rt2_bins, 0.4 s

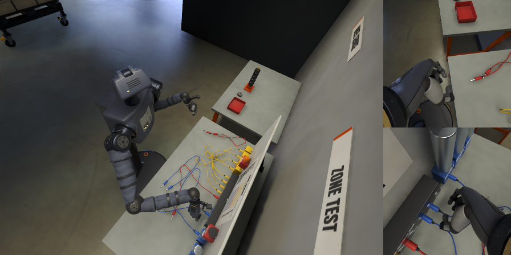R 617 -328 94, 46 36 -81, -10 -89 -45, 16, tips 17 25 107, 17 69 107, 6 43 74, -10 40 66, -22 39 59. L 364 375 139, 44 -42 -79, -9 -90 43, 14, tips 17 -27 107, 17 -67 108, 6 -44 74, -10 -40 66, -21 -39 59. Base. Camera 482 -579 1311, -8 57 -82, 95 29 11

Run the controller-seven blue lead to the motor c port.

0 114 132 139 119 134 221 211 128 128 128 128 127 128 128 128 128 128 128 128 128 128 128 128 128 128 128 128 128 219 128 128 128 128 128 128 128 128 128 128 128 128 128 128 128 128 128 128
